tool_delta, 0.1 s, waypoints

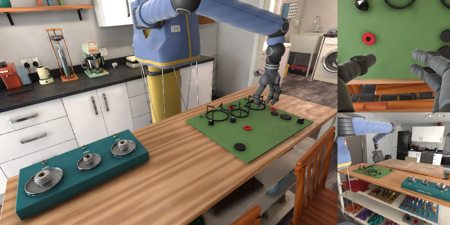R 469 442 875, -1 100 0, 89 1 46, 65, tips 0 -44 171, 15 43 172, -15 43 172. Base. Camera 584, -3 47 88, 100 7 0

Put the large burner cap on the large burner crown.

R493583499503499508499t500500500i500499500m500500500 B500501500
